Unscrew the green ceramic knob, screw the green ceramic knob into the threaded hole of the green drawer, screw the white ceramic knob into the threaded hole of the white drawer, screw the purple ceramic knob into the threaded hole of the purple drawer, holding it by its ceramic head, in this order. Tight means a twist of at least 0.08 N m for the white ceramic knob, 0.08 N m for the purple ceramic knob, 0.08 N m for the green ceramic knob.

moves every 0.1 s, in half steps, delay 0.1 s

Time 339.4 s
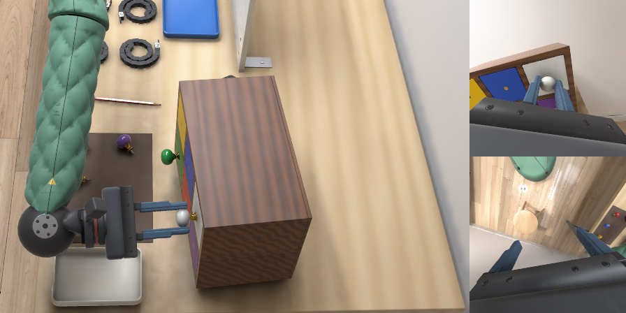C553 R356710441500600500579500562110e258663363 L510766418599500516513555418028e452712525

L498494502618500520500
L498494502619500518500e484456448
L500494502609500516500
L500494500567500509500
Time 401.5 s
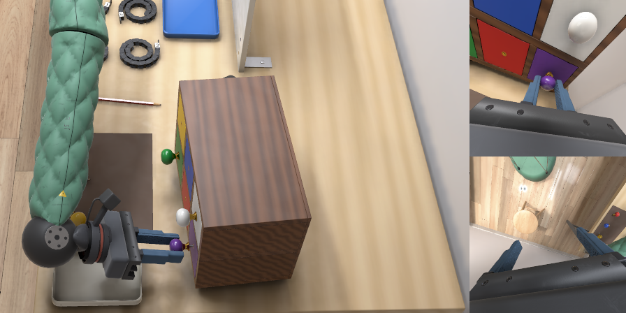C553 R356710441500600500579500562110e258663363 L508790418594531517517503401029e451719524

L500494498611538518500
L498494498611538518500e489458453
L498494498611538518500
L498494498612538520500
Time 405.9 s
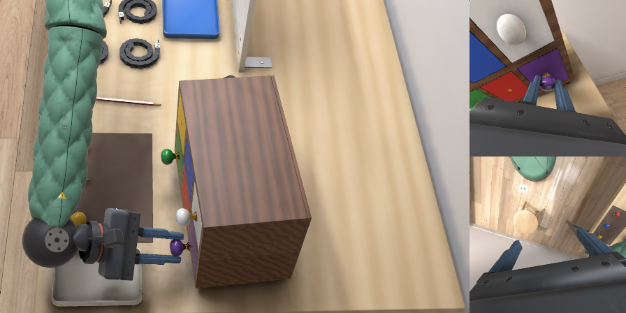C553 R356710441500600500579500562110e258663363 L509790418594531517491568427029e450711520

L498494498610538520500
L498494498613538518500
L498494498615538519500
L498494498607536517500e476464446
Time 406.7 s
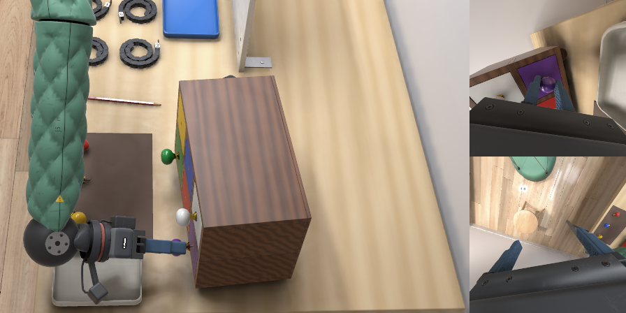C553 R356710441500600500579500562110e259663363 L509790418594531516465582545028e446693509

L498494500493498496508
L498494500455486491500
L498494500413472485500
L498494500391464482500
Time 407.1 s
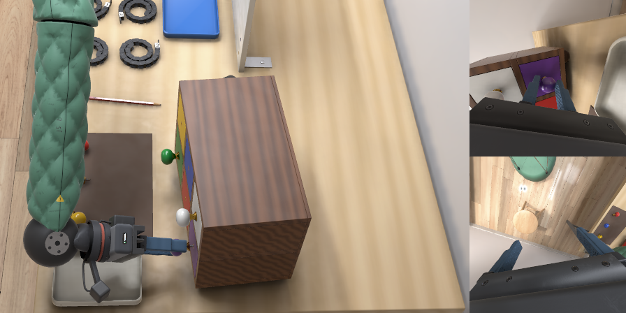C553 R356710441500600500579500562110e258663363 L509790417594531516467593514036e448697512

L498496502388462480500
L498498502390464480500e503560515
L496498501386464479500
L498496502388464480500
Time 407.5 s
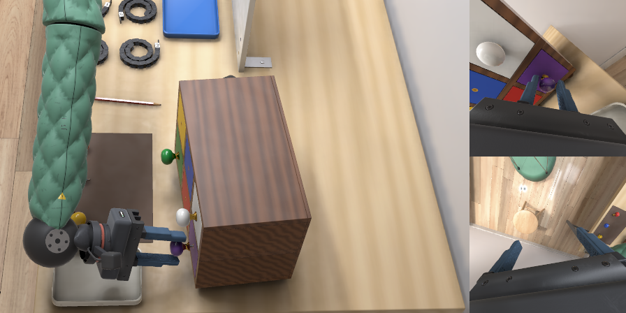C553 R356710441500600500579500562110e258663363 L509790417594531516487572432036e450708519

L498496502390464480500
L498496502388462480500e495562507
L496498501390464480500
L496496499388464480500
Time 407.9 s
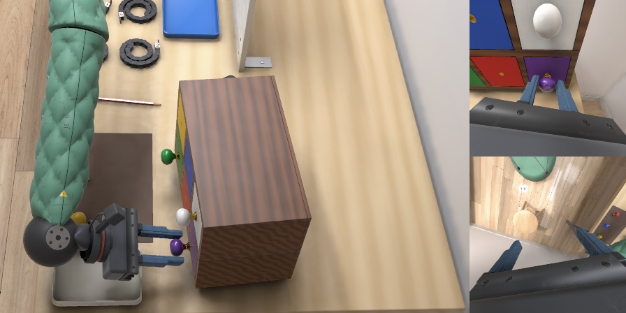C553 R356710441500600500579500562110e258663363 L509790417594531516517499401036e451720525

L498498502390464480500e491560506
L498496502390464480500
L496496499390464480500
L496496499387464482500
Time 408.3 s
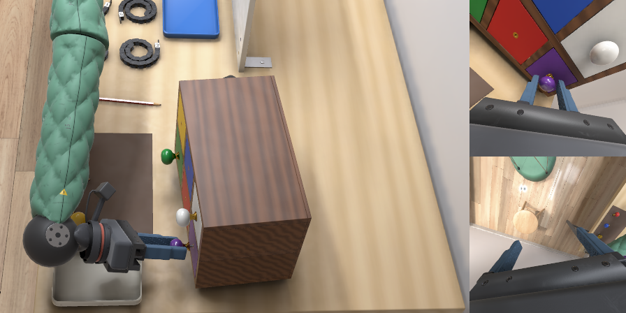C553 R356710441500600500579500562110e258663363 L509790417594531516534426442036e450731529

L498496500389464482500e484556499
L498496502388462480500
L496496499392464480500
L496498501413472485500
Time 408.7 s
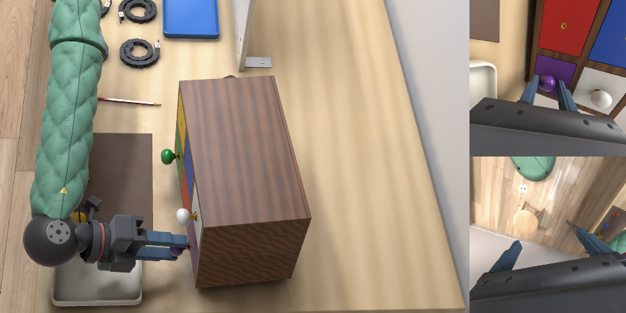C553 R356710441500600500579500562110e258663363 L509790417594531516528407522036e447743532

L498496502443482489489
L498494500489496496500e493506482
L496494499532510504500
L496492499571524512500
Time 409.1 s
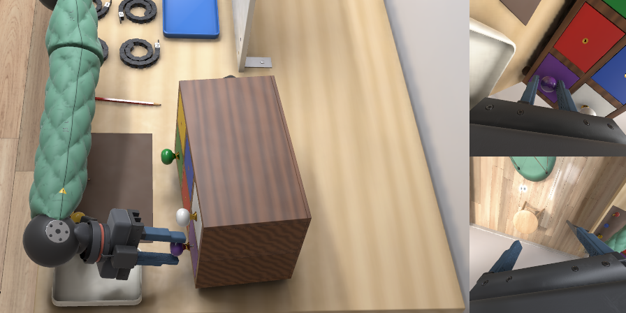C553 R356710441500600500579500562110e258663363 L509790418594531516522411540028e446746533

L496496499598532518500e505456473
L498494500611538518500
L498494500611538518500
L498494500613538518500e503454464
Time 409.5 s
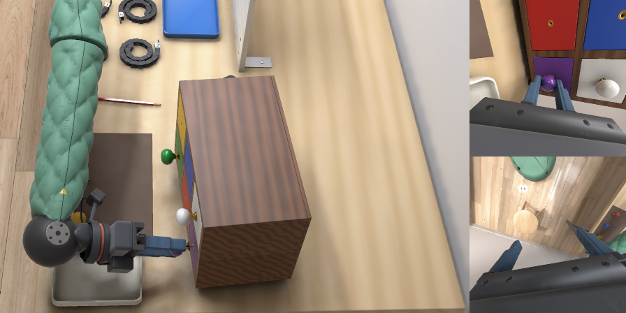C553 R356710441500600500579500562110e258663363 L509790418594531516535416458028e449734530

L498494500615538519500
L498492500611536518500
L498492500609538516500e498454459
L500492500613540517500e496450456
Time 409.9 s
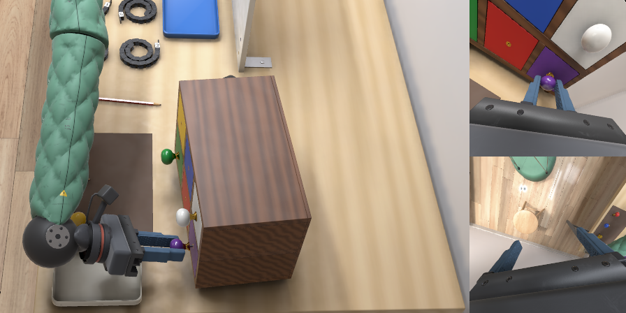C553 R356710441500600500579500562110e258663363 L508790418594531517523482404029e451722526

L502492500611538518500e494454458
L500492498610538520500
L498494498613538518500
L498494498611538518500
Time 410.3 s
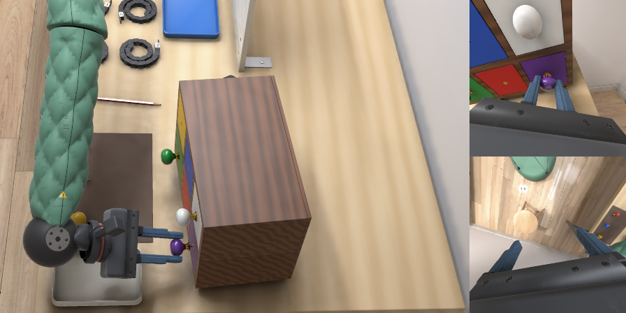C553 R356710441500600500579500562110e258663363 L509790418594531517494561421029e450711520

L498494498610538520500e486458456
L498494498614538521500
L496494497610538520500
Re506510499 L496494497611538518500e480464449
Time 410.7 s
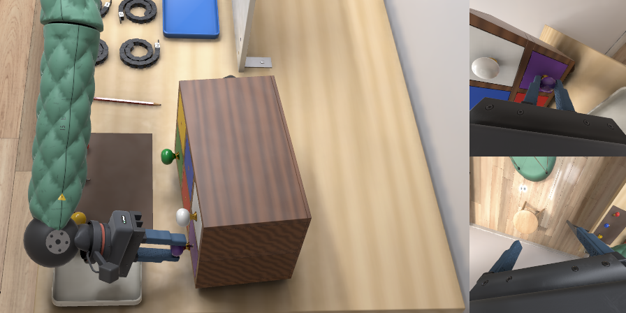C553 R356710441500600500579500562110e258663363 L509790418594531516470595494028e449700514

L498494500597534515510
L496494499518506502508
L498494500439480490500
L498498502395466483500e507560516
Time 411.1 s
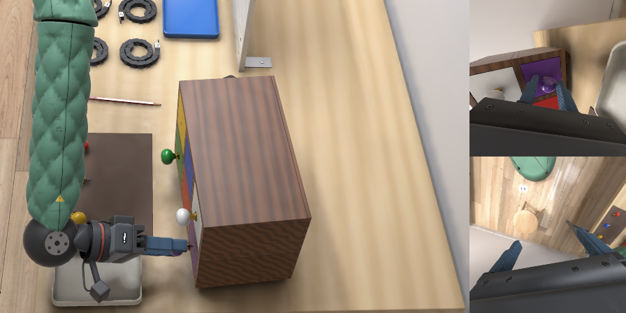C553 R356710441500600500579500562110e259663363 L509790417594531516467593514036e448698512

L500496502385462481500
L498496502388462480500
L496496501388462480500
L496496499390464480500e498560508
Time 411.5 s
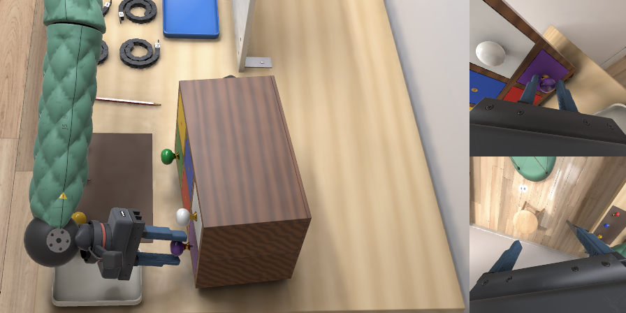C553 R356710441500600500579500562110e258663363 L509790418594531516484579441036e450706518

L496496499390464480500
L498496502390464480500
L497498504390464480500
L498496502390464480500e493560507
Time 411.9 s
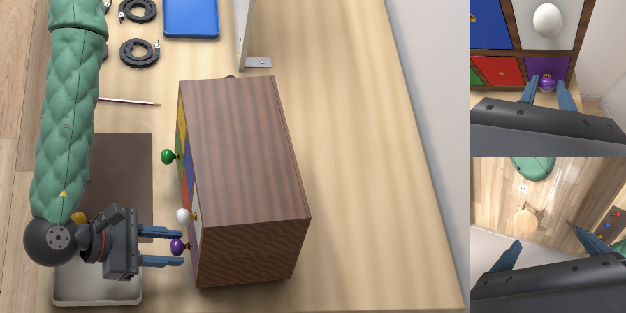C553 R356710441500600500579500562110e258663363 L509790417594531516517500401036e451720525

L498496500388462480500
L496496499386462479500
L496496501390464480500e487560504
L498496502388462480500
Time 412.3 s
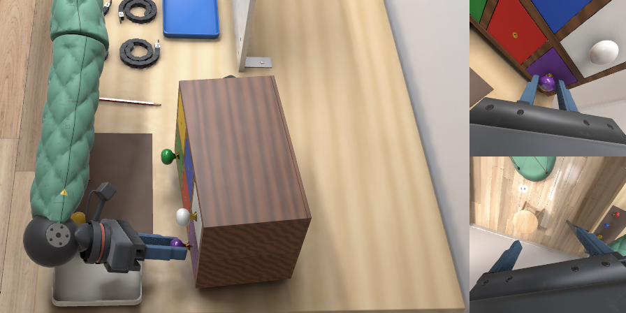C553 R356710441500600500579500562110e258663363 L509790418594531516535426442036e450731529

L496496499390464480500
L496498499390464480500e480560496
L498496500394466481500
L496494499413472485500
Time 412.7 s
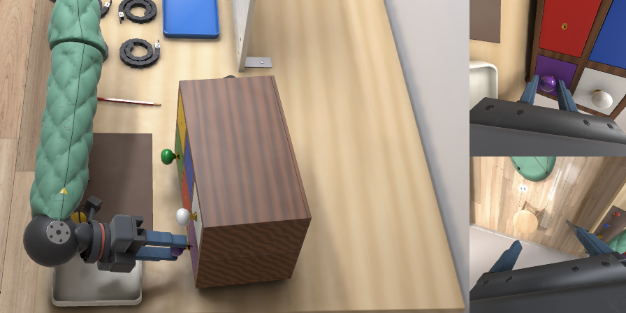C553 R356710441500600500579500562110e258663363 L509790417594531516527407523036e447742532

L496498501445482491489
L498496500488496498500
L498496500532510504500e500484480
L498494500571524510500
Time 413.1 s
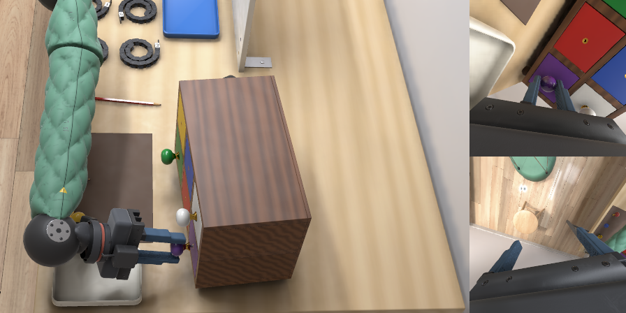C553 R356710441500600500579500562110e258663363 L509790418594532516523412541028e446746533

L496496499599534516500
L498494500611538518500e508450471
L498494500613538518500
L498494500613536518500
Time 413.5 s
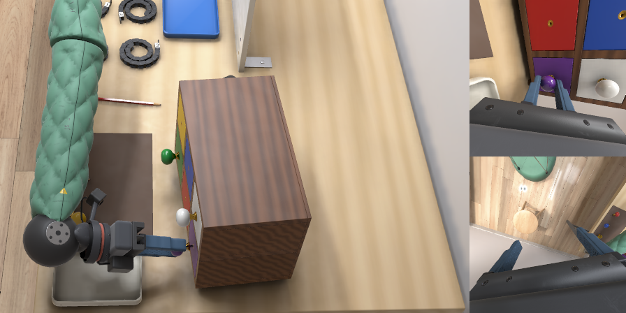C553 R356710441500600500579500562110e258663363 L509790418594531516535416458028e450734530

L498494500613538518500e501452464
L498494500613538518500
L498492500611538518500
L500492500613538518500e496454460
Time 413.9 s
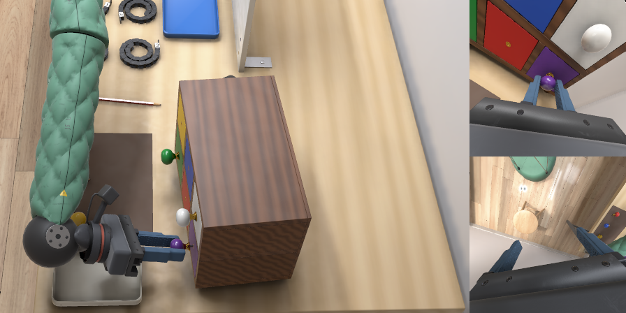C553 R356710441500600500579500562110e258663363 L509790418593531517523482405029e451723526

L500492500613540518500e496452460
L500492498611540518500e493454456
L500492498613540518500
L498494498611538518500
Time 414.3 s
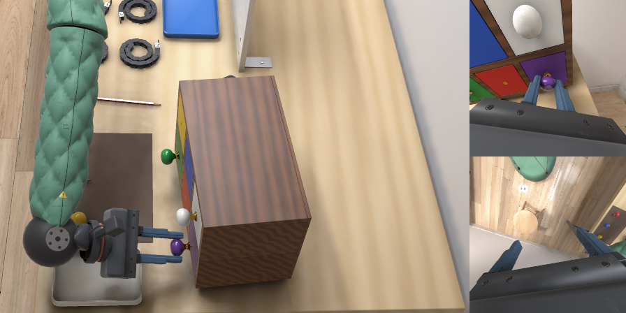C553 R356710441500600500579500562110e258663363 L509790418594531516494561421029e451711520

L498494498611538518500
L498494498613538518500e483460452
L498494498614538521500
L498494498611536518500
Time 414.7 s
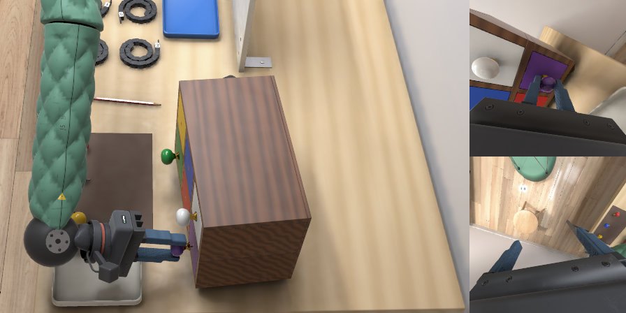C553 R356710441500600500579500562110e258663363 L509790418594531516469595496028e449700514

L498494500603534516500
L498494500563522511500e482484458
L498492500524508503500
hold
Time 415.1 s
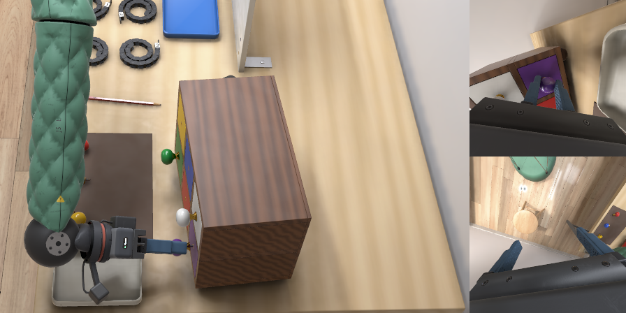C553 R356710441500600500579500562110e259663363 L509790418594531516465582546028e446693509

hold
L498494500453486491508
L498494500407470484500
L498494500389464482500
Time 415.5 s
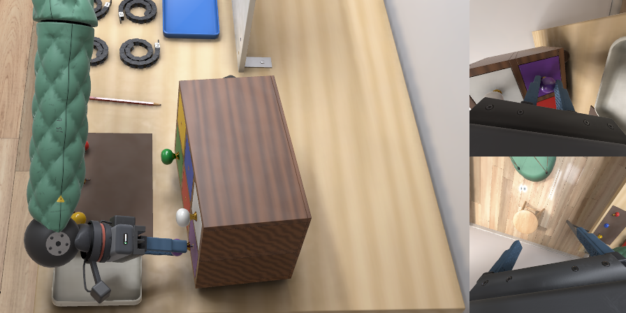C553 R356710441500600500579500562110e259663363 L509790418594531516467593513034e448697512

L498494500388464480500
L498498502386462479500e504566513
L496498501388462480500
L498496502388464480500
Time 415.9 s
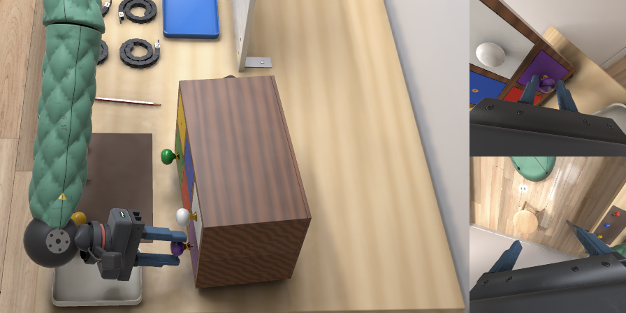C553 R356710441500600500579500562110e258663363 L509790417594531516488573432036e450708519

L498498502390464480500
L498496502390464480500e496562511
L498496502388464480500
L496496501390464480500e493558507
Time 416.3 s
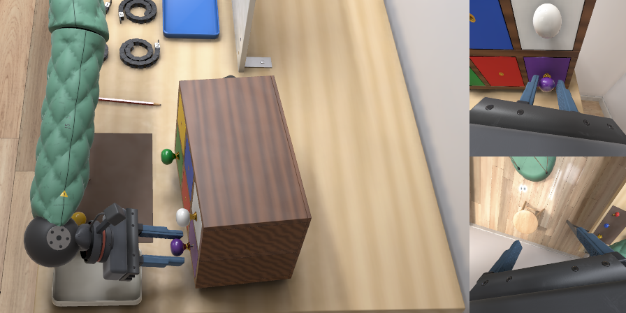C553 R356710441500600500579500562110e258663363 L509790417594531516517499401036e451720525

L496498501390464480500
L496496499388464480500
L498498502387462482500e486564499
L498496502387462482500
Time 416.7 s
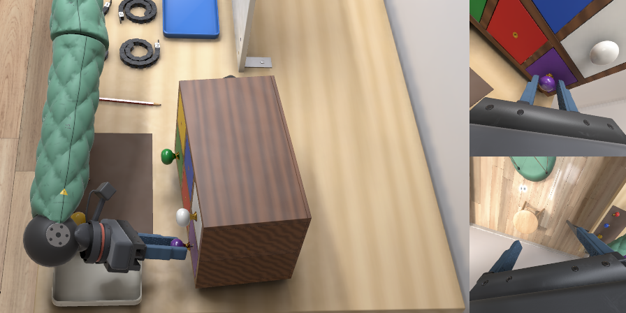C553 R356710441500600500579500562110e258663363 L509790418594532516535427441036e450731529

L496494499388462480500
L496496499390464480500e482560496
L496496499392464480500
L498496502416472483500
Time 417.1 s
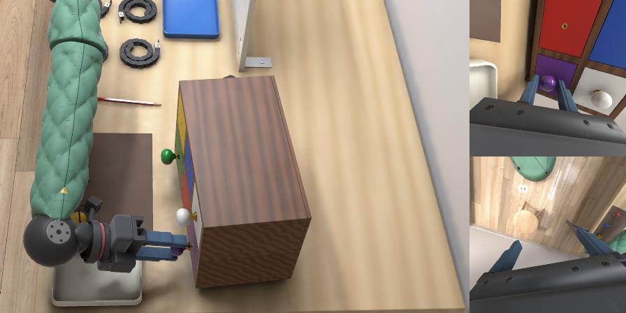C553 R356710441500600500579500562110e258663363 L509790418593532516528407523036e448742532

L498496502445482489489
L498494500490498498500e493506484
L496496499530510504500
L496496499571524510500
